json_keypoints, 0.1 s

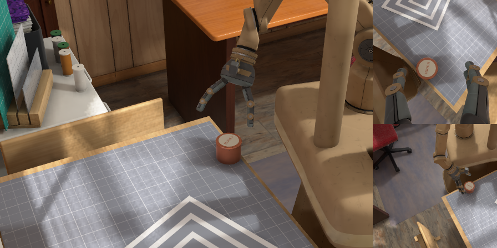R 124 316 114, -47 41 -78, 49 86 16, 106, tips 0 -61 123, 10 61 123, -10 61 123. Camera -994 579 943, 79 -12 -60, -17 -98 -3
{"arm": {"points": [180.5, 266.8, 207.6, 93.0, 262.3, 104.2, 154.2, 370.5, 124.3], "thumb": [0.0, -61.1, 123.0], "index": [9.7, 60.8, 123.4], "middle": [-9.7, 61.1, 123.1]}}

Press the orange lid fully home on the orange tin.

{"arm": {"points": [193.8, 267.3, 228.0, 106.1, 262.7, 124.8, 167.3, 371.0, 144.8], "thumb": [0.0, -63.0, 122.6], "index": [9.7, 62.6, 123.0], "middle": [-9.7, 61.9, 123.1]}}
